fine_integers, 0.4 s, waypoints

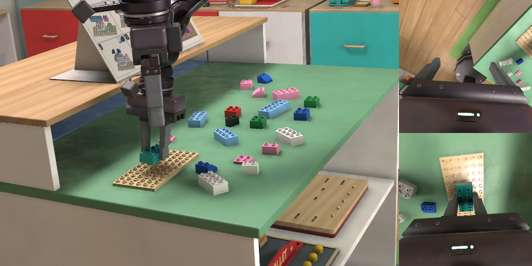R 598 -45 47, 12 7 -99, 95 -28 10, 30. L 492 283 246, 0 0 -100, 26 -97 0, 110. Base. Camera 241 1167 519, 20 -92 -33, -98 -18 -8
59846,-4525,4685,24941,18680,2106,3050,49230,28311,24611,31107,4072,54,11000,0,0,0

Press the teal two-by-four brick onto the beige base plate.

59935,-4328,3576,24866,18784,2242,0,49233,28285,24624,31108,4072,54,11000,-5,-16,5
